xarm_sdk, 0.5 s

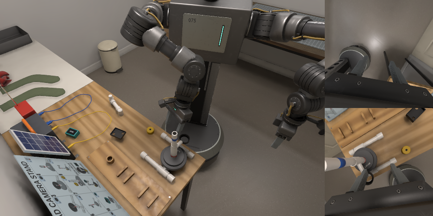R 524 -38 919, 24 -19 -95, -64 -77 -1, 64. L 479 375 944, 0 0 -100, 95 -31 0, 60. Base. Camera 1012 90 1587, -64 -23 -73, -31 95 -2
right.set_servo_cartesian([523.5, -38.2, 919.5, -179.3, -17.8, -39.8])
right.set_gripper_position(497)
left.set_servo_cartesian([479.2, 374.6, 943.8, -180.0, 0.0, 72.0])
left.set_gripper_position(465)
base.move(0.0, 0.0, 0.0)

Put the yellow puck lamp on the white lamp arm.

right.set_servo_cartesian([483.9, -145.9, 838.9, -179.6, -3.0, -60.6])
left.set_servo_cartesian([479.7, 373.9, 943.6, -179.9, -0.1, 72.0])
base.move(-0.1, 0.0, 0.0)
